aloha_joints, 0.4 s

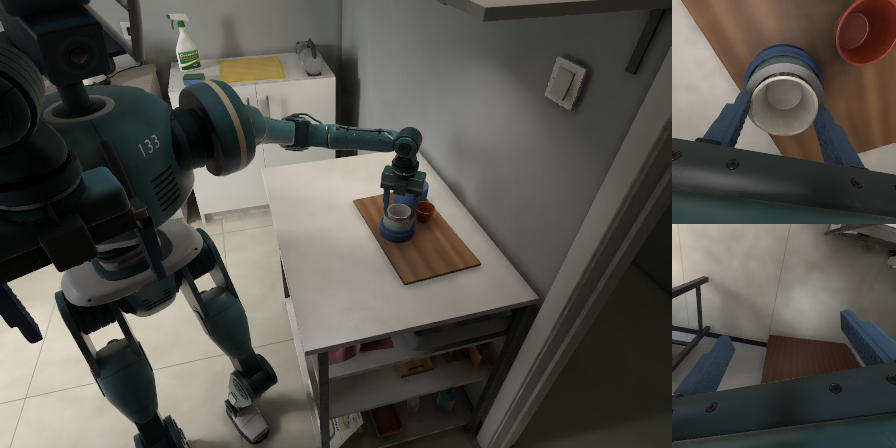R joints 116 26 -75 89 -64 115 -108, 404 -100 489, 0 0 -100, 0 100 0, 110. L joints -42 50 55 94 61 -96 -89, 185 637 97, -1 1 -100, 87 50 0, 66. Torso joints 415. Base. Camera 768 -99 812, -58 50 -64, 65 76 0
[-0.731, 0.867, 0.957, 1.632, 1.064, -1.682, -1.556, 0.60, 2.028, 0.462, -1.308, 1.562, -1.123, 2.011, -1.884, 1.00, 0.415, 0.000, 0.000, 0.000]

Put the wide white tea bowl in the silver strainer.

[-0.729, 0.865, 0.951, 1.628, 1.061, -1.677, -1.557, 0.72, 2.028, 0.462, -1.308, 1.562, -1.123, 2.011, -1.884, 1.00, 0.415, 0.000, 0.000, 0.000]
